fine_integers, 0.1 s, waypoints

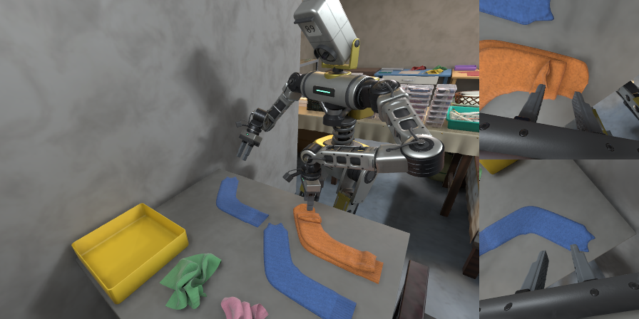R 423 -176 144, 57 5 -82, 9 -100 0, 36. L 337 189 70, -2 -4 -100, -51 -86 4, 44. Base. Camera 850 722 637, -37 -81 -45, -89 46 -8
42335,-17616,14441,-29704,-1328,-9335,3623,33715,18903,7003,29918,-8129,-182,4420,0,0,0

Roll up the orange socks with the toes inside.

42330,-17632,14431,-29699,-1330,-9336,3623,33397,18384,6892,31197,-8468,324,4420,5,0,0
